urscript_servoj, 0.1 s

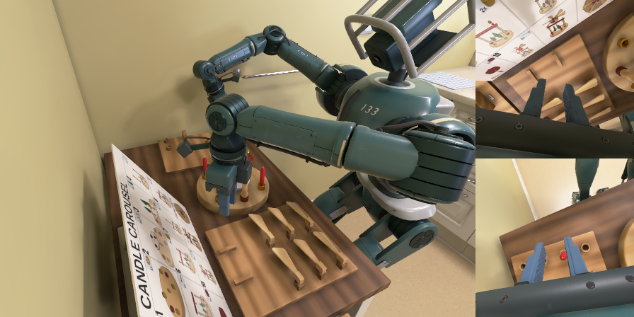R joints 124 37 -135 81 -48 102 22, 432 -290 944, -49 -6 -87, -12 99 -1, 30. L joints 122 39 -115 84 -66 89 12, 512 231 982, 0 0 -100, -47 -88 0, 28. Torso joints 287. Base. Camera 563 660 1388, -13 -82 -55, -99 15 2
servoj([2.1657, 0.6412, -2.3496, 1.4076, -0.8384, 1.7847, 0.3848]) # right
rq_move(186) # right
servoj([2.1225, 0.6772, -2.0056, 1.4710, -1.1478, 1.5495, 0.2056]) # left
rq_move(190) # left
set_torso([0.287])
set_base([0.000, 0.000, 0.0000])

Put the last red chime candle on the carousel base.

servoj([2.0655, 0.6359, -2.2809, 1.2896, -0.8521, 1.7782, 0.4555]) # right
servoj([2.1232, 0.6778, -2.0053, 1.4707, -1.1472, 1.5508, 0.2051]) # left
set_base([0.000, 0.000, 0.0001])
